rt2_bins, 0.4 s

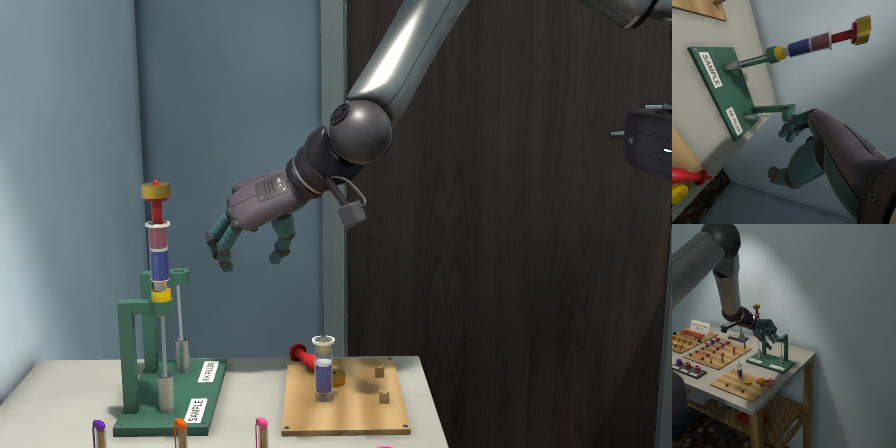R 691 -1 166, 12 -58 -81, 98 19 2, 49, tips 15 15 125, 23 79 126, 6 79 125, -10 40 66, -21 39 60. Base. Camera 700 1121 446, -11 -97 -21, -99 11 -1

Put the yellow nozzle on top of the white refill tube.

0 92 129 96 185 139 137 148 128 131 127 128 127 127 128 127 127 128 128 128 128 128 128 128 128 128
